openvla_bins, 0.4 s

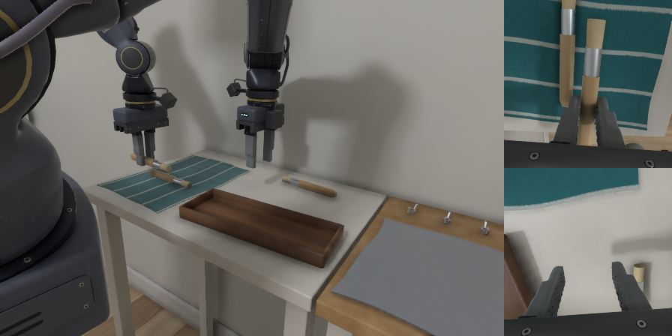R 17 -20 716, -3 94 35, 62 -25 74, 50. L -248 -21 745, -3 94 34, -60 26 -76, 15. Camera 296, 3 -94 -34

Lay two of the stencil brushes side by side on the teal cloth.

202 125 120 128 130 129 116 145 156 124 128 128 128 28
